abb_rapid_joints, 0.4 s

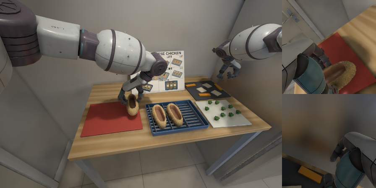R joints -36 138 26 53 96 -71 101, 841 -736 965, 0 -1 -100, -11 -99 1, 21, tips 24 30 133, 25 87 135, 8 54 93. L joints 137 8 -116 90 98 -104 164, 707 -29 957, 0 0 -100, -2 -100 0, 54, tips 22 -21 153, 30 -94 154, 6 -96 154. Torso joints 408. Base. Camera 232 -13 1372, 78 -11 -62, -14 -99 0
T_ROB_R: MoveAbsJ [-36.3,137.5,25.9,52.8,95.8,-70.8,101.3], vmax, fine, tool0;
T_ROB_R: g_MoveTo 20.6;
T_ROB_R: Set_thumb [24.0,29.6,133.1];
T_ROB_R: Set_index [25.2,86.8,135.1];
T_ROB_R: Set_middle [8.5,54.5,93.3];
T_ROB_L: MoveAbsJ [136.6,7.6,-115.8,89.5,98.4,-103.7,164.3], vmax, fine, tool0;
T_ROB_L: g_MoveTo 54.0;
T_ROB_L: Set_thumb [21.9,-21.0,153.3];
T_ROB_L: Set_index [29.6,-94.3,154.4];
T_ROB_L: Set_middle [6.0,-96.5,154.5];
Set_torso [408.2];
Set_base [0.0,0.0,0.0];

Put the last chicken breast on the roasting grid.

T_ROB_R: MoveAbsJ [-35.9,137.4,25.8,53.1,95.7,-70.9,101.4], vmax, fine, tool0;
T_ROB_R: g_MoveTo 20.8;
T_ROB_R: Set_thumb [24.0,29.9,133.0];
T_ROB_R: Set_index [25.1,86.7,134.3];
T_ROB_R: Set_middle [8.7,54.5,93.7];
T_ROB_L: MoveAbsJ [140.3,6.6,-114.8,96.3,89.8,-98.7,148.9], vmax, fine, tool0;
T_ROB_L: g_MoveTo 40.1;
T_ROB_L: Set_thumb [22.1,-36.5,151.3];
T_ROB_L: Set_index [29.8,-84.7,153.7];
T_ROB_L: Set_middle [6.0,-88.8,152.7];
Set_torso [406.2];
Set_base [0.1,0.0,0.0];
